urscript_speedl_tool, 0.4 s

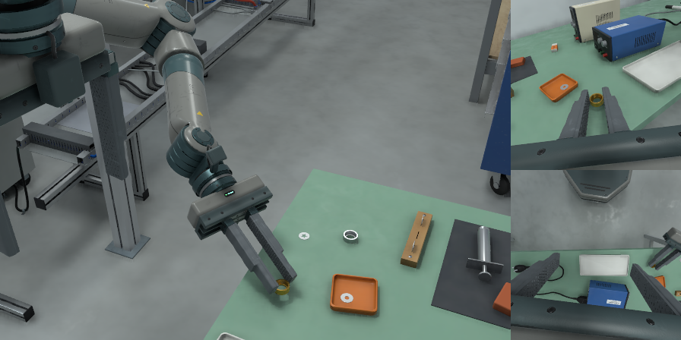R -189 358 455, 0 100 0, 56 0 83, 128. L 30 658 641, 54 42 -73, -80 0 -60, 24. Camera 691, -1 58 82, 100 1 0

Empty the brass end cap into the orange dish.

speedl(in_tool([0.000, 0.000, 0.000, 0.00, 0.00, 0.00]), a=5) # right
rq_move(0) # right
speedl(in_tool([-0.015, -0.001, 0.008, 0.00, 0.00, 0.00]), a=5) # left
rq_move(217) # left
